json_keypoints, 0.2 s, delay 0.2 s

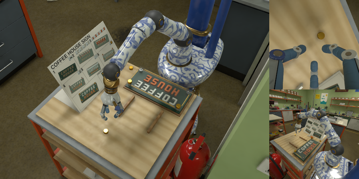R 674 -80 99, 25 7 -96, 42 -91 5, 41, tips 0 -29 146, 25 14 147, -25 15 147. Base. Camera 1220 398 1209, -53 -33 -79, -54 84 1
{"arm": {"points": [643.0, -88.1, 214.3, 660.7, -52.4, 97.0, 686.5, -107.7, 100.0], "thumb": [0.0, -28.6, 146.4], "index": [24.8, 14.0, 146.5], "middle": [-24.7, 14.6, 146.5]}, "base": [0.0, 0.0, 0.000]}

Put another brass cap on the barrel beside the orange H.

{"arm": {"points": [694.9, -78.9, 182.7, 714.2, -46.2, 64.9, 754.8, -90.7, 75.0], "thumb": [0.0, -28.3, 146.6], "index": [24.6, 13.9, 146.5], "middle": [-25.1, 15.0, 146.5]}, "base": [0.0, 0.1, 0.000]}
